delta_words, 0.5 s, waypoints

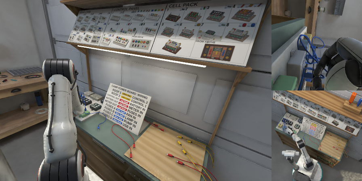R -473 580 958, 13 44 89, -94 -22 25, 0, tips 22 54 155, 28 74 155, 9 63 92, -14 60 82, -31 58 74. Base. Camera 662, 3 40 91, 100 -6 0

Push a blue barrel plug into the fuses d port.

R left 4 up 16 near 20 ccw 1 open 9t502491500i497515501m500499513r500498510l502497510 B500500500
